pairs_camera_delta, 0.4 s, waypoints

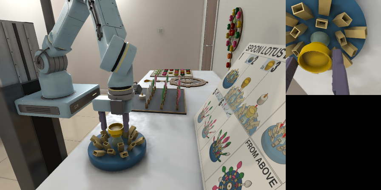R -53 90 449, 4 94 33, 98 3 -21, 56. Camera 315, -4 -94 -33

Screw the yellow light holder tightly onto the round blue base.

position x=-5 y=-6 z=+20 rotation rx=-1.8 ry=-45.9 rz=-16.1
